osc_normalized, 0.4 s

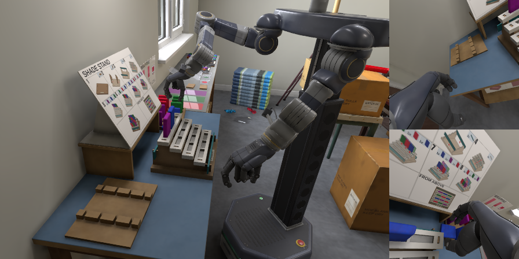R 522 -216 233, 1 -5 -100, 61 -79 5, 40, tips 15 19 124, 24 74 125, 7 74 125, -9 40 66, -21 39 59. L 503 329 182, 0 0 -100, -98 21 0, 58, tips 15 -10 124, 24 -84 126, 7 -83 126, -10 -40 66, -21 -39 60. Base. Camera 860 795 644, -35 -81 -47, -92 38 5

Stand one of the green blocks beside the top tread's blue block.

[-0.169, -0.454, -0.152, -0.016, -0.013, -0.441, 0.18, 0.000, 0.000, 0.000, 0.000, 0.000, 0.000, 0.000, 0.000, 0.000, 0.000, 0.000, 0.000, 0.000, 0.000, 0.000, 0.000, 0.000, 0.000, 0.000, 0.000, 0.000, -0.21, 0.000, 0.000, 0.000, 0.000, 0.000, 0.000, 0.000, 0.000, 0.000, 0.000, 0.000, 0.000, 0.000, 0.000, 0.000, 0.000, 0.000, 0.000]
